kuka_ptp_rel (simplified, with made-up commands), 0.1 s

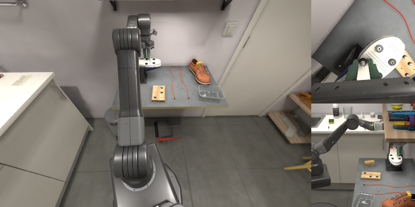R joints 17 59 27 0 95 44, 714 -274 170, 0 0 -100, -88 -48 0, 25. Torso joints 409. Camera -95 -30 608, 61 -24 -75, -36 -93 0

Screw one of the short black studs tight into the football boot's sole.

PTP_REL {A1 -0.03, A2 -0.02, A3 0.04, A4 0.00, A5 0.01, A6 -11.44}
